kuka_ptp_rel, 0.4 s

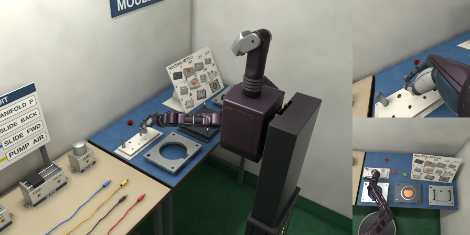R joints 30 19 -43 82 -10 -44 117, 630 -56 111, 55 60 -58, 73 -68 0, 2, tips 13 28 104, 13 49 105, 6 37 54, -8 34 49, -18 34 44. Torso joints 772. Base. Camera -301 880 1070, 50 -66 -57, -80 -60 0

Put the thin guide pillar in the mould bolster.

PTP_REL {A1 -10.24, A2 10.05, A3 4.29, A4 14.65, A5 -1.18, A6 -3.35, A7 3.40}
GRIP(0.0)
SET_ring({ring_x -1.0, ring_y 0.9, ring_z -0.9})
SET_little({little_x -0.3, little_y 1.0, little_z -1.2})
